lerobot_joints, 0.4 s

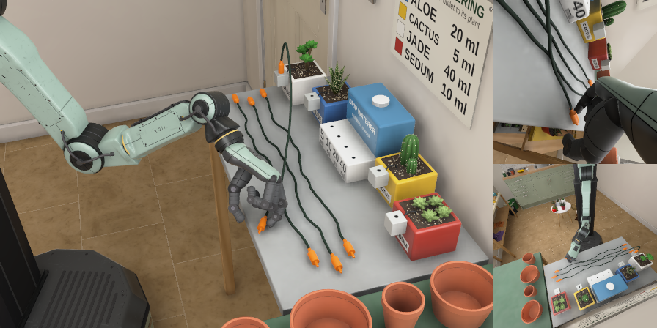R joints 7 23 98 -31 -80 -17, 682 -206 15, -9 -61 -79, 99 -16 0, 29, tips 20 23 142, 20 89 145, 8 53 86, -13 48 77. Torso joints 532. Camera 792 -1160 907, -10 79 -61, 99 9 -5
{"j1.pos": 7.2, "j2.pos": 22.6, "j3.pos": 98.4, "j4.pos": -31.2, "j5.pos": -79.7, "j6.pos": -17.1, "grip.pos": 25, "thumb_x.pos": 20.0, "thumb_y.pos": 22.8, "thumb_z.pos": 142.0, "index_x.pos": 20.3, "index_y.pos": 89.3, "index_z.pos": 144.6, "middle_x.pos": 8.0, "middle_y.pos": 52.6, "middle_z.pos": 86.3, "ring_x.pos": -13.5, "ring_y.pos": 48.3, "ring_z.pos": 76.9, "t1.pos": 531.5}

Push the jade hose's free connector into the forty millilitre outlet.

{"j1.pos": 7.7, "j2.pos": 22.9, "j3.pos": 96.8, "j4.pos": -31.0, "j5.pos": -78.3, "j6.pos": -16.9, "grip.pos": 28, "thumb_x.pos": 21.4, "thumb_y.pos": 22.2, "thumb_z.pos": 130.3, "index_x.pos": 21.2, "index_y.pos": 91.4, "index_z.pos": 132.2, "middle_x.pos": 8.0, "middle_y.pos": 52.7, "middle_z.pos": 89.7, "ring_x.pos": -13.5, "ring_y.pos": 48.3, "ring_z.pos": 79.9, "t1.pos": 531.5}
